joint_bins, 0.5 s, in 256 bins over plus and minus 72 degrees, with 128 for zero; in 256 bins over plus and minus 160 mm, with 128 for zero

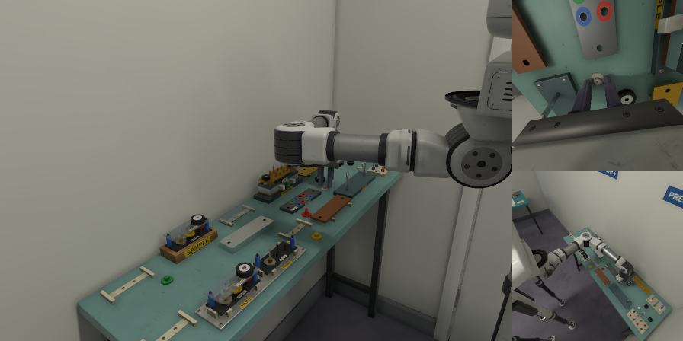R joints -19 88 96 98 93 84 10, 693 -265 823, 1 0 -100, 100 0 1, 23. Torso joints 622. Base. Camera 160 734 1347, 60 -70 -39, -78 -63 -5

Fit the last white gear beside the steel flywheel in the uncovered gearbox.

128 128 128 128 128 128 128 0 128 128 128 128
